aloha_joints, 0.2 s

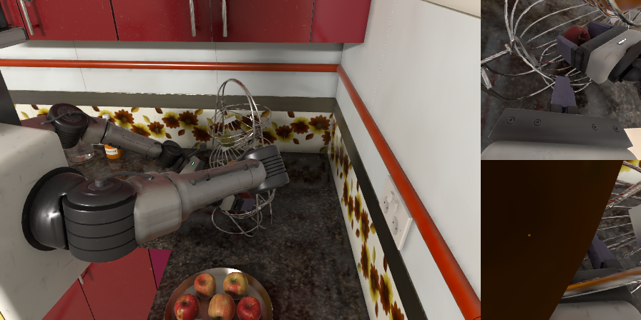R joints 78 31 -123 92 18 -92 134, 594 -284 94, 67 -62 -41, -68 -73 0, 81. L joints 82 -3 -126 52 1 26 88, 612 -155 115, 8 -81 -59, -100 -10 0, 0. Torso joints 511. Base. Camera -262 -546 796, 81 26 -53, 29 -96 -1
[1.424, -0.057, -2.198, 0.904, 0.012, 0.454, 1.528, 0.00, 1.359, 0.534, -2.149, 1.611, 0.310, -1.604, 2.332, 0.86, 0.511, 0.000, 0.000, 0.000]

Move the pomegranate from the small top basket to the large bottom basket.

[1.423, -0.058, -2.198, 0.903, 0.012, 0.454, 1.529, 0.01, 1.359, 0.535, -2.149, 1.612, 0.310, -1.604, 2.331, 0.88, 0.511, 0.000, 0.000, 0.000]
